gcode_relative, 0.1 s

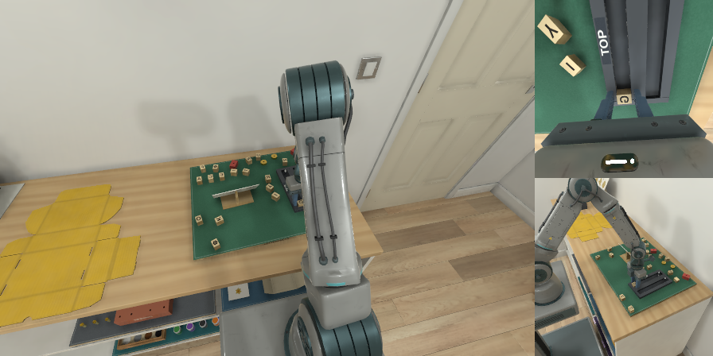R 493 -94 43, -2 0 -100, 9 -100 0, 35. Base. Camera 2 134 718, 68 -14 -72, -20 -98 0

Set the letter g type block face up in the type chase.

G91 G1 X0.3 Y-0.5 Z0.5 A0.0 B0.0 C0.0 S35.9
